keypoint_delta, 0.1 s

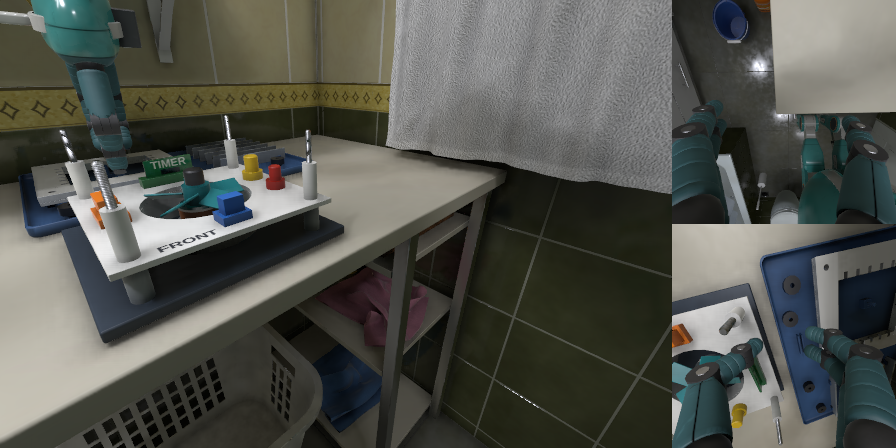R -250 71 346, -14 98 15, -55 -20 81, 46, tips 0 -32 145, 12 31 146, -12 31 146. L -394 -7 -41, 0 100 0, 76 0 64, 126, tips 0 75 145, 12 -74 147, -12 -74 147. Base. Head -40 26. Camera 896, 0 44 90, 100 0 0

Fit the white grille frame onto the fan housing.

R487514517498499506499500495t500500500i500500500m500499500 L500500500 B500500500
